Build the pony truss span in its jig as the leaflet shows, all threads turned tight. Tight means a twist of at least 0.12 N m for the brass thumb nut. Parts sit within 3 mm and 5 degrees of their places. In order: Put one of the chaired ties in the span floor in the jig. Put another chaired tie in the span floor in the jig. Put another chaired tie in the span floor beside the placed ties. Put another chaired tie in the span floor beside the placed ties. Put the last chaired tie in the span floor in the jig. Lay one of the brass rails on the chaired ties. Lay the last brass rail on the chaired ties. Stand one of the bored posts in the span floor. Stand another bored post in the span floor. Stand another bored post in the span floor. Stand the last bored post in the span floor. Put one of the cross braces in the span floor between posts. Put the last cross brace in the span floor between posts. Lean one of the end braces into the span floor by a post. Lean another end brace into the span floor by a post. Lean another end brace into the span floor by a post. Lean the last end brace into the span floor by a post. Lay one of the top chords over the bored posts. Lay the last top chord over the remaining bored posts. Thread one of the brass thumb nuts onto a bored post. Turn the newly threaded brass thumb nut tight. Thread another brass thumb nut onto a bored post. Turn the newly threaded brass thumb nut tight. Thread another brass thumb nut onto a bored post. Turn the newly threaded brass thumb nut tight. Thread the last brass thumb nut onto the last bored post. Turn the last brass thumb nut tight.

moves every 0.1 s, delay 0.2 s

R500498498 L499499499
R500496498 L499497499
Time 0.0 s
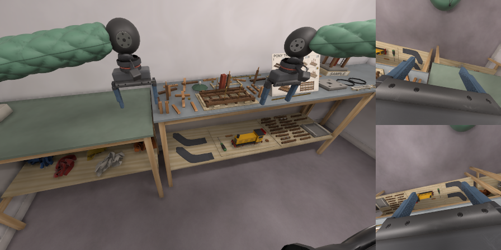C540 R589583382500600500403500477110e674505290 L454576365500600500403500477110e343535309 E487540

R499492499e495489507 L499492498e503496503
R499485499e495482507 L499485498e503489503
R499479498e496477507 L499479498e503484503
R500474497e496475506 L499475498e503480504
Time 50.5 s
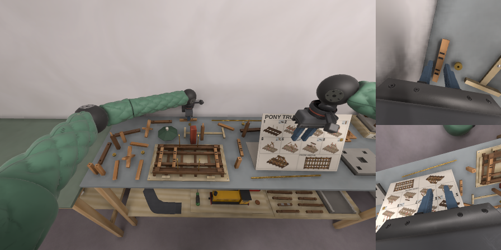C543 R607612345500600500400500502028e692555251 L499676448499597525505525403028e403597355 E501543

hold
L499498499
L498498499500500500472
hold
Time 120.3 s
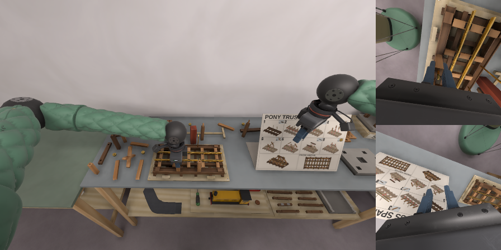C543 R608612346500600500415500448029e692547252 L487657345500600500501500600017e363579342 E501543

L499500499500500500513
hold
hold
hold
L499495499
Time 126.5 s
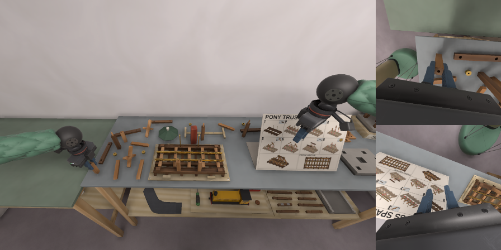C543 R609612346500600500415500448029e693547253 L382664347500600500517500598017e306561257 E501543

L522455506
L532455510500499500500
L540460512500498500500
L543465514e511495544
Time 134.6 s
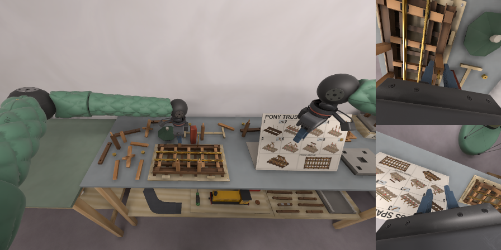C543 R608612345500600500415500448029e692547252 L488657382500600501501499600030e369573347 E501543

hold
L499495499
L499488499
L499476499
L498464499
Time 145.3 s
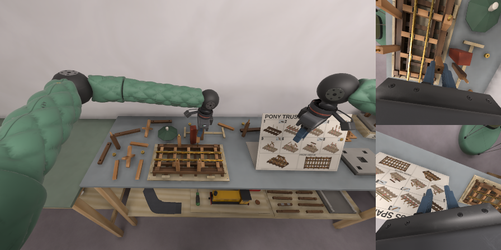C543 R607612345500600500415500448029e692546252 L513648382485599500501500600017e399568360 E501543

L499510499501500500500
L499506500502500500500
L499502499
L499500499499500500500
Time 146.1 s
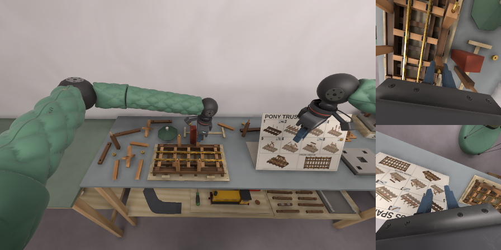C543 R607612345500600500415500448029e692546252 L513655382485599500501501600017e400571360 E501543

L499502499
L498500499501500500500
hold
hold
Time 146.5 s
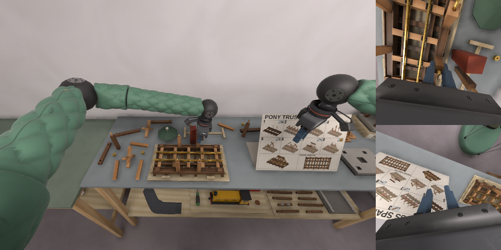C543 R607612345500600500415500448029e692546252 L513657382485599500501500600017e400571360 E501543

L499500499
hold
L499499499500500500513
hold
hold
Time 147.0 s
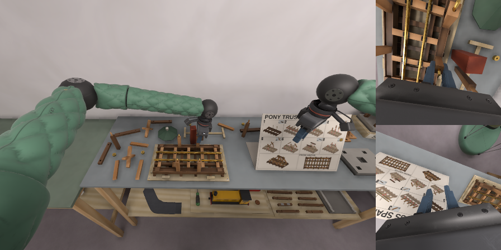C543 R607612345500600500415500448029e692546252 L513657382485599500501500600017e400571360 E501543

hold
hold
hold
L499495498
L499489498
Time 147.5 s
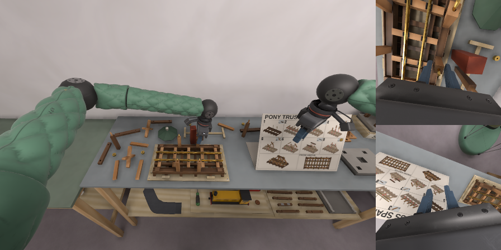C543 R607612345500600500415500448029e692546252 L513657382485599500501500600030e400571360 E501543

L499477499
L498464500
L492456503501497499506e494480500
L481458506500492499500e485479497
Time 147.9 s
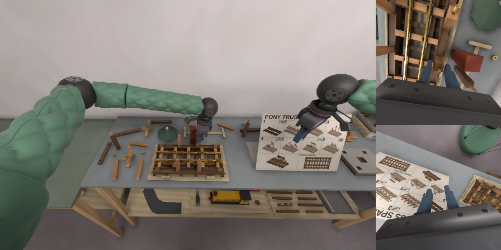C543 R607612345500600500415500448029e692546252 L513651382485599500501500600030e399567360 E501543

L470466511500487498500
L463476515500483498500
L459484517500481498500
L460491516500482498500
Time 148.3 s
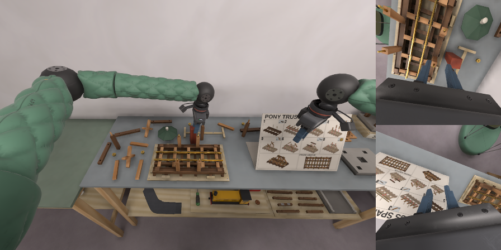C543 R607612345500600500415500448029e691546252 L504635386487599499487500599036e387559357 E501543

L459494517501481498500e472499487
L460497517501481498500
L461498517501482498500
L459501517501482498500
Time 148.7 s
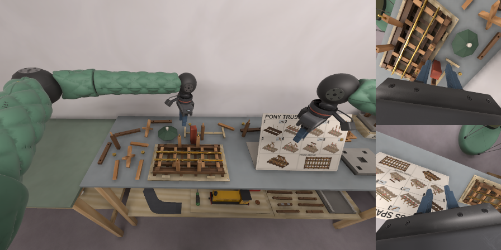C543 R608612345500600500415500447029e692546251 L488631393491599496461500592036e373558350 E501543

L460502517502482498500
L460504517502481498500e480503487
L459505517502481499500
L459506517501481499500
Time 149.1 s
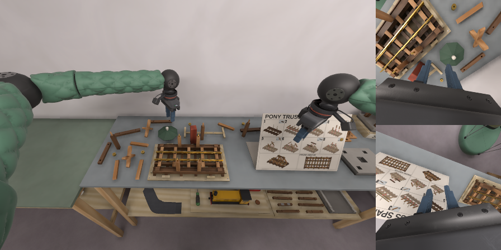C543 R608612345500600500415500448029e692547252 L471632401495600496438500578036e361560343 E501543

L459508517502482499500
L460510517502482498500
L459513518502481499500e486507488
L458517518502481499500e489507490
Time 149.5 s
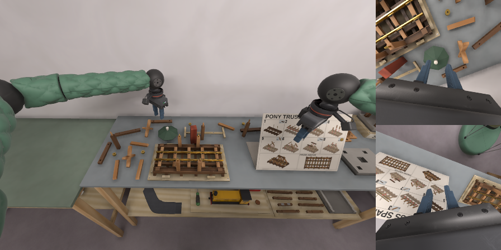C543 R608611345500600500415500448029e693547251 L454636408498600497419500558036e352562336 E501543

L462522517502483499500
L468529513502486499500
L477529509502489500500
L489521504
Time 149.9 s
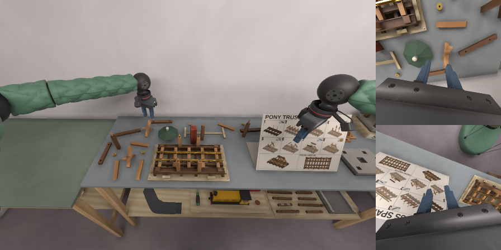C543 R608612345500600500415500448029e693547252 L439645416500600499406500535036e347567331 E501543

L497512500
L499505499
hold
L499499498
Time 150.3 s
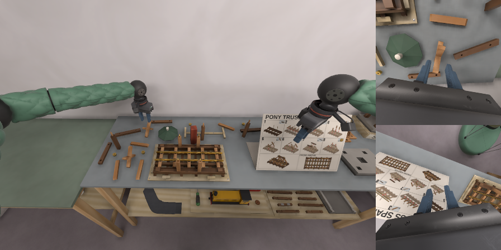C543 R608612345500600500415500448029e693547251 L434653418500600500404500529036e347570330 E501543

hold
L499499499
hold
L499502499
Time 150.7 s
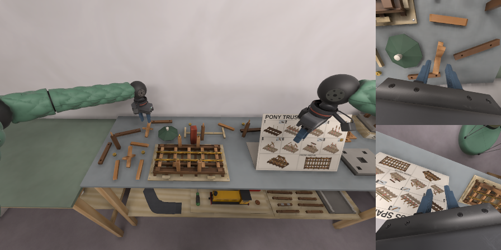C543 R608612345500600500415500448029e693547251 L434654418500600500404500529036e347570330 E501543

L499507499
L499516498e508507506
L499527498e510512507
L499532499e511516507
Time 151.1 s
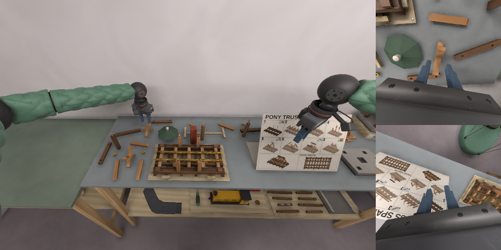C543 R608612345500600500415500448029e693547251 L434657418500600500404500529036e347571330 E501543

L499530499e511516507
L499522499
L499514499
L499506499
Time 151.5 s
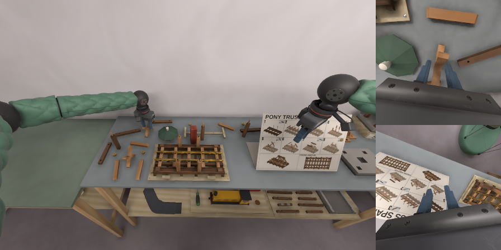C543 R608612345500600500415500448029e693547251 L434670418500600500404500529036e349576331 E501543

hold
L499499498
L499499498500500500464
hold
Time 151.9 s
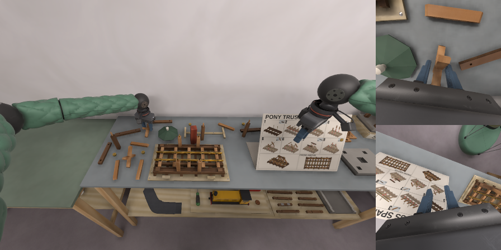C543 R608612345500600500415500448029e693547251 L434671418500600500404500529036e349577331 E501543

hold
hold
L499499499
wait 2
L499494499
L500486499
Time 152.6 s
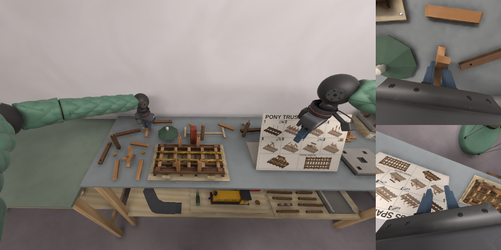C543 R608612345500600500415500448029e693547251 L434671418500600500404500529017e349577331 E501543

L502471498500502499500
L506459495500504499500
L515454490500508500500e503481506
L523455485500513500500
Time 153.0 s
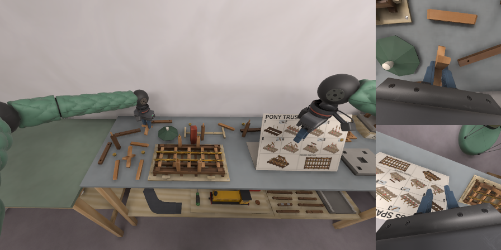C543 R608612345500600500415500448029e693547251 L436661417501600500405500532017e348573330 E501543

L529458484500517500500
L533463482499519500500
L533472481499519500500
L532476481500519500500e516491514
